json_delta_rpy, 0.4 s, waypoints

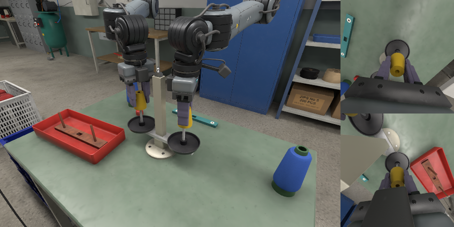R 507 -68 901, 0 0 -100, 87 -49 0, 36. L 534 101 901, 0 0 -100, 98 19 0, 36. Base. Camera 929 255 1171, -76 -38 -52, -45 90 -1

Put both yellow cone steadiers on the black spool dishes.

{"right": {"position": {"x": 1.1, "y": 0.7, "z": -36.5}, "grip": 0.29}, "left": {"position": {"x": 0.9, "y": -0.1, "z": -37.5}, "grip": 0.29}, "base": {"forward": 0.1, "left": 0.0, "turn_left": 0.0}}
